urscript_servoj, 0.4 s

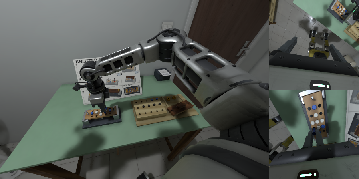R joints 103 21 -111 93 -79 73 -1, 449 -60 109, 0 0 -100, 94 -35 0, 13. L joints 153 40 -110 107 -39 100 -117, 304 156 407, 0 0 -100, 0 -100 0, 110. Torso joints 387. Base. Head -31 39. Camera 113 -44 472, 67 -40 -63, -52 -86 0
servoj([1.7923, 0.3648, -1.9359, 1.6292, -1.3727, 1.2804, -0.0203]) # right
rq_move(226) # right
servoj([2.6772, 0.7026, -1.9220, 1.8723, -0.6815, 1.7405, -2.0461]) # left
rq_move(0) # left
set_torso([0.387])
set_base([0.000, 0.000, 0.0000])
set_head([-0.5412, 0.6815])

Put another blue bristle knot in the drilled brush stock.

servoj([1.7734, 0.3620, -1.9454, 1.6264, -1.3903, 1.2644, -0.0173]) # right
rq_move(255) # right
set_base([0.000, 0.000, -0.0001])
